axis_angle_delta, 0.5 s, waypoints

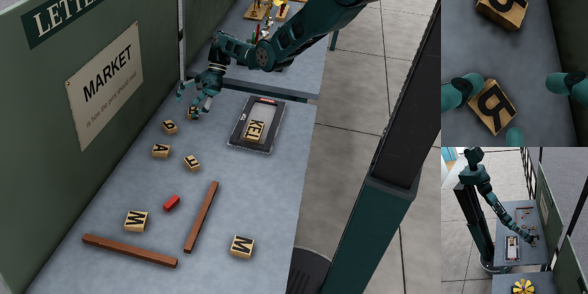R 558 -118 898, 51 29 -81, 78 -56 29, 68, tips 0 -42 153, 37 21 152, -37 21 152. Base. Camera -52 845 1674, 34 -68 -65, -88 -48 4

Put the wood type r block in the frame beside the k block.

position: 0.1 -0.1 -1.7; rotation: -0.98 -0.19 -0.10 0.3; gripper: 4.7; thumb: 0.0 1.1 -0.1; index: -1.1 -0.6 -0.1; middle: 1.1 -0.7 -0.1
base: 0.0 0.0 0.0
